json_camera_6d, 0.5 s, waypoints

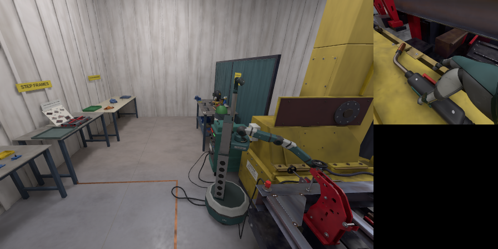R 1325 547 1391, 47 65 60, 36 48 -80, 58, tips 22 -1 126, 30 97 125, 3 48 116. Base. Camera 1804, 0 -93 -37
{"arm": {"position": [1.325, 0.547, 1.391], "rotation": [0.807, -0.591, 0.009, 0.360, 0.479, -0.801], "gripper": 0.058, "thumb": [0.022, -0.001, 0.126], "index": [0.030, 0.097, 0.125], "middle": [0.003, 0.048, 0.116]}, "base": [0.000, 0.000, 0.000]}

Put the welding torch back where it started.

{"arm": {"position": [1.325, 0.547, 1.393], "rotation": [0.802, -0.597, 0.016, 0.368, 0.474, -0.800], "gripper": 0.045, "thumb": [0.020, 0.002, 0.127], "index": [0.030, 0.097, 0.125], "middle": [0.005, 0.042, 0.110]}, "base": [0.000, 0.000, 0.001]}
